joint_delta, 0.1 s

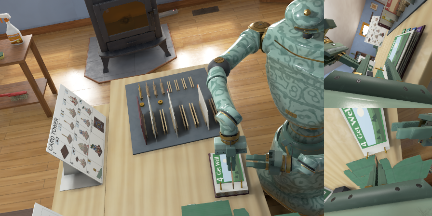R joints 106 -4 -91 53 118 -91 37, 620 77 158, 18 19 -96, -74 67 -1, 3. L joints 12 15 -12 114 89 -46 55, 521 75 98, 62 -79 -1, -11 -7 -99, 44. Torso joints 248. Base. Camera 1203 674 1257, -37 -64 -67, -77 62 -16

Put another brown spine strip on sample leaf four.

R516596458673426613640497 L574525482463556458438500 T501 B500500500
